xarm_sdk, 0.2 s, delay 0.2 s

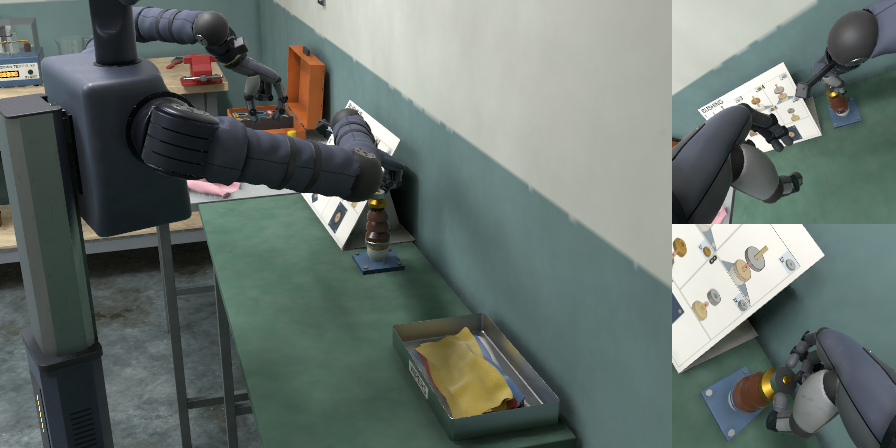R 633 75 166, 1 1 -100, 98 21 1, 20, tips 16 23 107, 17 72 108, 6 44 74, -10 40 67, -21 39 60. L 422 198 363, 0 -5 -100, -100 0 0, 33, tips 16 -22 125, 24 -71 126, 6 -71 126, -10 -40 66, -22 -39 59. Base. Camera -378 -1454 843, 47 80 -37, 86 -51 -2
right.set_servo_cartesian([633.2, 74.6, 166.2, 179.4, -0.3, 102.2])
right.set_gripper_position(175)
right.move_thumb(16.3, 23.1, 106.6)
right.move_index(16.9, 71.7, 107.5)
right.move_middle(6.1, 44.1, 74.3)
right.move_ring(-9.5, 40.4, 67.0)
right.move_little(-20.8, 39.4, 60.0)
left.set_servo_cartesian([422.5, 198.5, 363.2, 179.7, -2.8, -89.8])
left.set_gripper_position(296)
left.move_thumb(15.5, -22.4, 124.6)
left.move_index(23.5, -70.7, 125.6)
left.move_middle(6.3, -70.8, 125.5)
left.move_ring(-9.8, -40.0, 65.9)
left.move_little(-21.6, -39.0, 59.4)
base.move(0.0, 0.0, 0.0)

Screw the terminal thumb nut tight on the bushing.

right.set_servo_cartesian([633.1, 74.4, 166.2, 179.5, -0.2, 102.1])
right.set_gripper_position(124)
right.move_thumb(-0.2, 27.2, 106.7)
right.move_index(32.5, 66.2, 107.6)
right.move_middle(6.1, 44.1, 74.4)
right.move_ring(-9.6, 40.5, 66.2)
right.move_little(-20.6, 39.3, 60.0)
left.set_servo_cartesian([422.3, 198.4, 363.2, 179.7, -2.8, -89.8])
left.set_gripper_position(297)
left.move_thumb(15.4, -22.1, 124.6)
left.move_index(23.9, -71.2, 125.6)
left.move_ring(-9.9, -40.5, 65.7)
left.move_little(-21.2, -39.2, 59.1)
